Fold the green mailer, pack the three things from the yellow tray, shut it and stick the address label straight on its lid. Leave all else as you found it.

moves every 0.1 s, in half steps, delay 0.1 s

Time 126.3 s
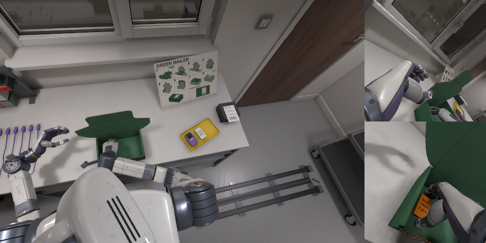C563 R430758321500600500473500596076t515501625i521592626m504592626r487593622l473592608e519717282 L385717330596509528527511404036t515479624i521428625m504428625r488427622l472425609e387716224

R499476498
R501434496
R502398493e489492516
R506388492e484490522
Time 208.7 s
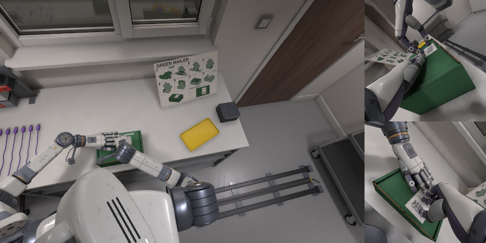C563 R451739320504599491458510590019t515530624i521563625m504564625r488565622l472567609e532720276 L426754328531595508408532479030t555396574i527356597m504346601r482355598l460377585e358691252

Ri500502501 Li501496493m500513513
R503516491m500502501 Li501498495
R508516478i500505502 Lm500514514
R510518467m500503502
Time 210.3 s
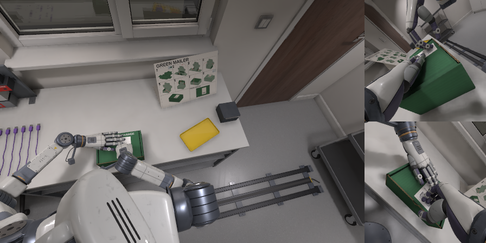C563 R453739310504600492458509590032t515522625i521568625m504571625r488571622l472575609e535721269 L426754328531595508408532479030t555396574i527356597m504346602r482355598l460377585e358691252

R525426519502494499500i500505500m500502500e498492537 L491464497
R546434531503488503500m500498500e529488541 L470442491495498510500m500513511r501500500
R562448540506482504500i500499500 L446434484496496508500i501500500m501508506r500498498
R572458545508480504500 L420444476498496507500m501493494
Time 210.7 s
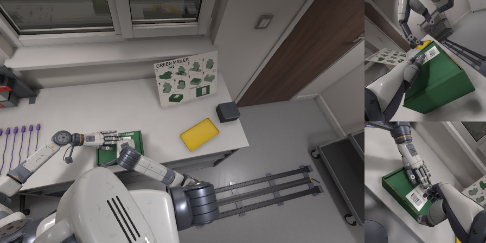C563 R458726314504600493455508589051t515515624i521580625m504581625r488579622l472581609e535720275 L424747327528596506407529478023t555396574i526356597m504360614r482358600l460377585e354687251

R575458547508480504500m500499500 L404456471499494504500m501487488r500498498
R573460547508482504500 L399466469497494505500m500489490r500499499
R565464543508484504500 L394468468497492505500m500493493
R541478526505490503500 L397468469499494503500m500497497
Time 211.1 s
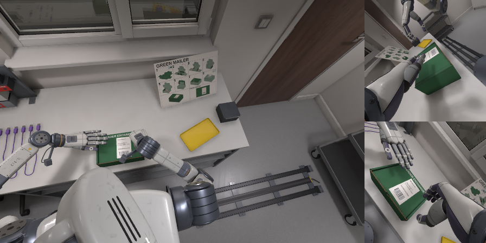C563 R473718323501600498443502582050t515514624i521580625m504579625r488579622l472581609e550716281 L406738322524597507407525474028t555396574i527356597m504350605r482355598l460377585e345676242

L406470471499494503500
R501500502 L442482484499496503500
L477494493
hold
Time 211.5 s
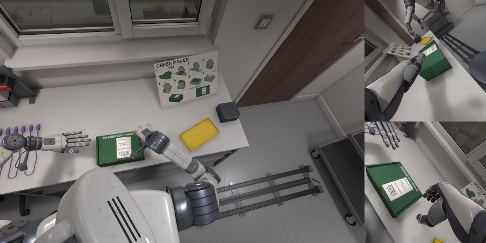C563 R478715327500600500439500579050t515514624i521580625m504579625r488579622l472581609e556714282 L388732316522597507407523470030t555396574i527356597m504347602r482355598l460377585e340667233

hold
hold
hold
R499500498
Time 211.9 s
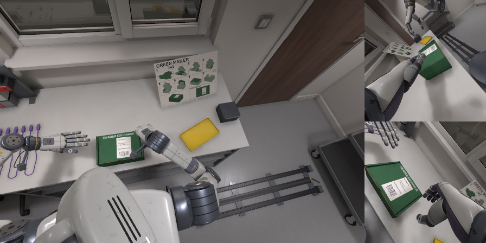C563 R478715327500600500439500579050t515514624i521580625m504579625r488579622l472581609e556714282 L388732316521597507407522470030t555396574i527356597m504347602r482355598l460377585e340667233

R499500498
hold
hold
hold
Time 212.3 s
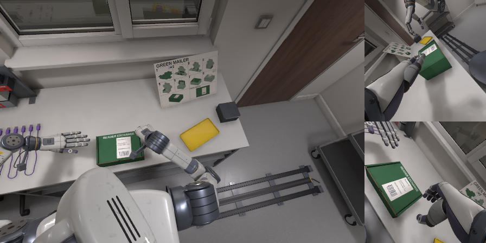C563 R478715327500600500439500579050t515514624i521580625m504579625r488579622l472581609e556714282 L388732316521597507407522470030t555396574i527356597m504347602r482355598l460377585e340667233

hold
hold
hold
hold
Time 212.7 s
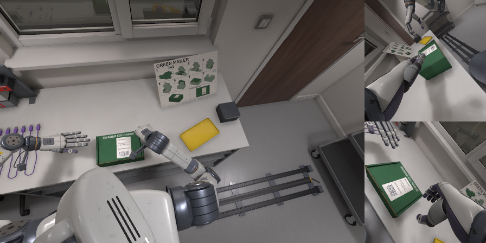C563 R478715327500600500439500579050t515514624i521580625m504579625r488579622l472581609e556714282 L388732316521597507407522470030t555396574i527356597m504347602r482355598l460377585e340667233

done
